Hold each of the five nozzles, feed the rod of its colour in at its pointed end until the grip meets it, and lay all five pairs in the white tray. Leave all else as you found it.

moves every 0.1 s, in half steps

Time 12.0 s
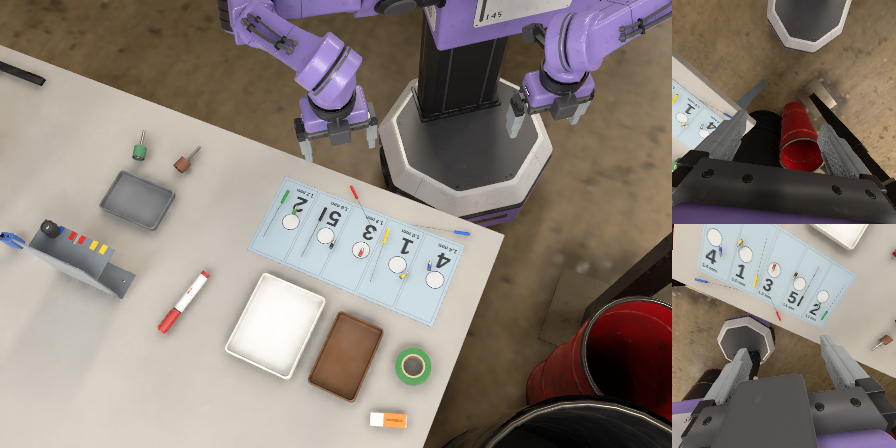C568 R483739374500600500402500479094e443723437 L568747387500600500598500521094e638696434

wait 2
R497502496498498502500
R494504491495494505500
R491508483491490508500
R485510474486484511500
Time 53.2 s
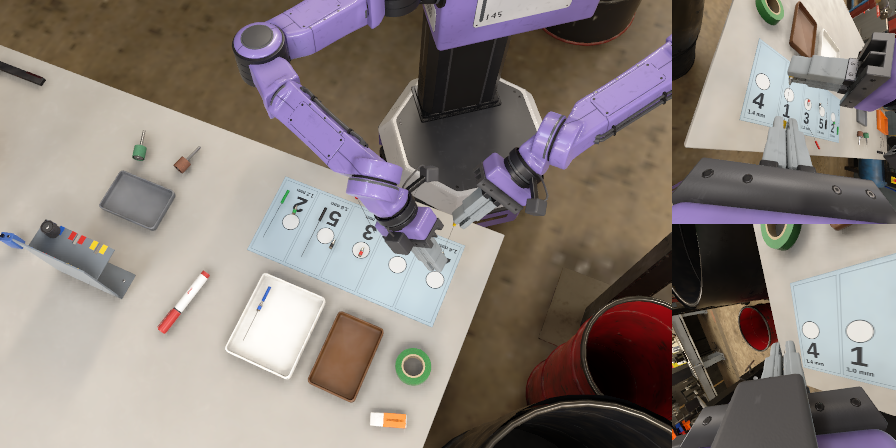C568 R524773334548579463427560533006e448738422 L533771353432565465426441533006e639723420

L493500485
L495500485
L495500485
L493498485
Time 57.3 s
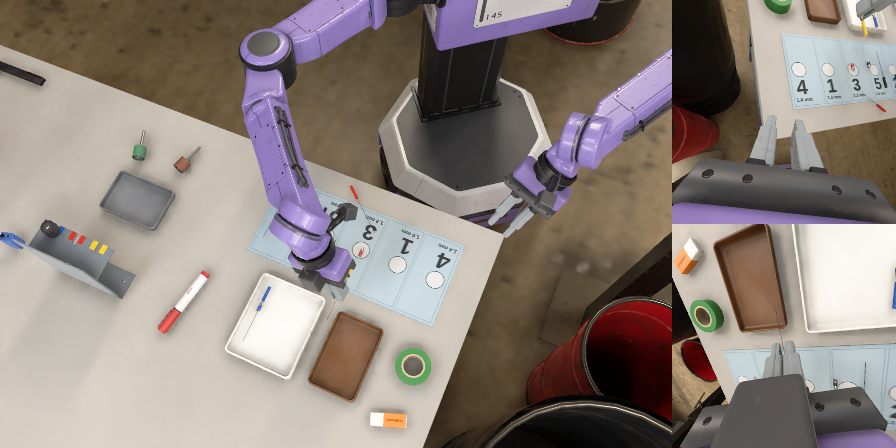C568 R477780323519596478412526540006e452738417 L553776352450580466428484568023e645719422

R339522466515500538500e548492452 L555522522476524480500
R347518466513500536500e555494447 L540516517481518485500
R362516469510500533500e561496444 L524510510
R394512477509500525500e559500448
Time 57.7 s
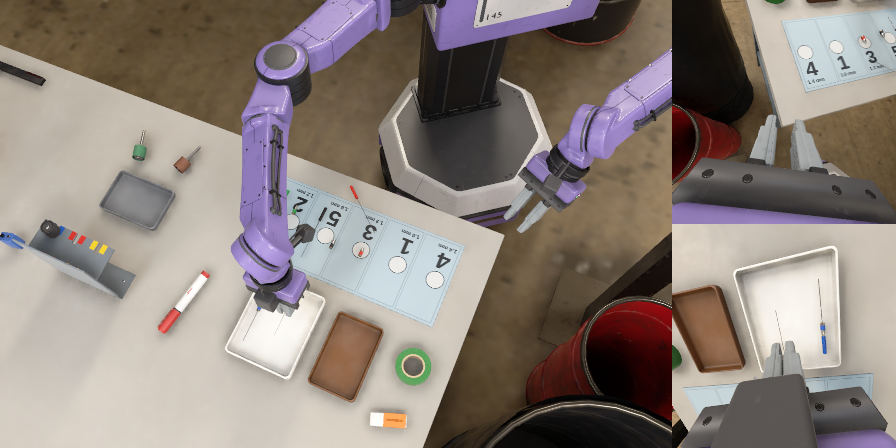C568 R454783318502599485409508541006e460737409 L560779355454580462435499576023e651716425

R432508486505500517500 L504502501498502498500
hold
hold
hold
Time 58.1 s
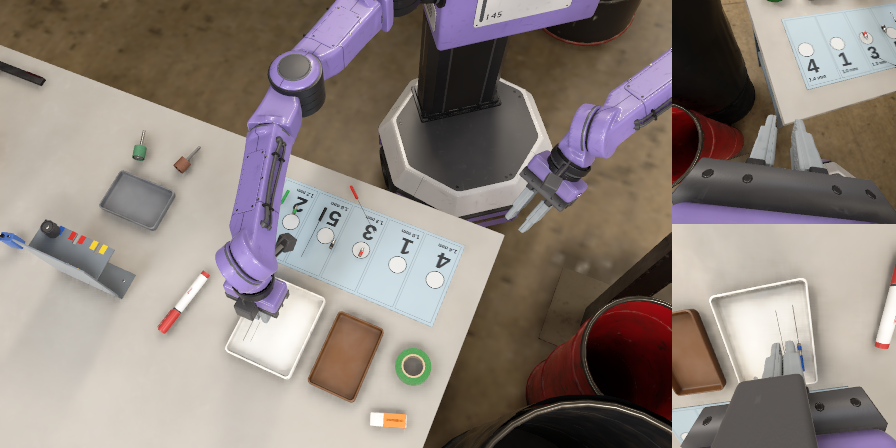C568 R446784316494599488409500541006e465737405 L561779355454580461436500577023e651715425

hold
hold
R502518500
R500534500
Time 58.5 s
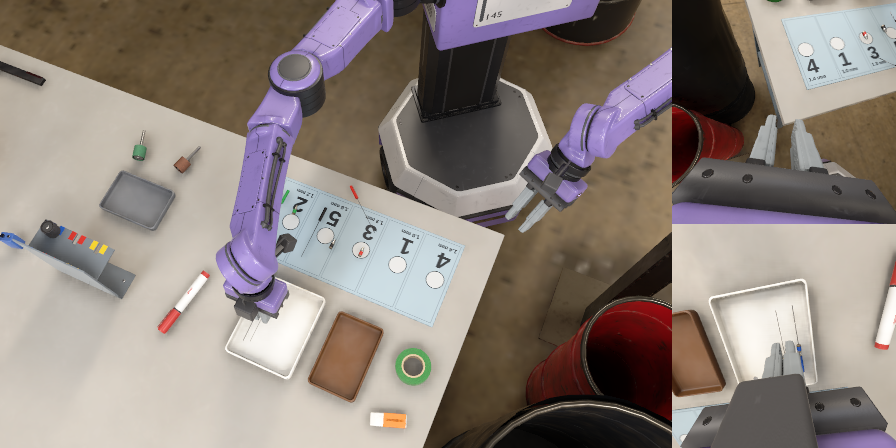C568 R446785316494599487409500541006e465737405 L561779355454580461436500577023e651715425

R500544500
R498538500
R500526500
R500514500500500500510
